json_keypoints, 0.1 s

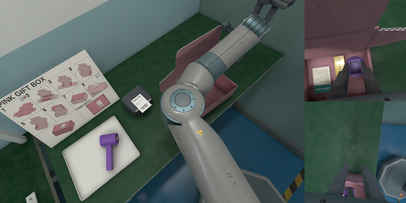R 714 -258 1001, 0 1 -100, -99 -16 0, 35. L 688 -81 874, 26 5 -97, 15 -99 -1, 30. Base. Camera 373 322 1441, 48 -11 -87, -42 -90 -12
{"right": {"points": [714.2, -259.0, 1121.5, 741.2, -253.9, 1001.5, 686.7, -262.6, 1001.5]}, "left": {"points": [657.0, -86.8, 990.1, 691.6, -106.1, 874.0, 683.8, -56.4, 874.3]}, "base": [0.0, 0.0, 0.000]}

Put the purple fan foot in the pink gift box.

{"right": {"points": [714.5, -258.5, 1121.2, 741.5, -253.7, 1001.2, 687.0, -262.4, 1001.3]}, "left": {"points": [667.0, -82.5, 948.0, 701.3, -101.2, 832.0, 693.9, -54.0, 832.1]}}
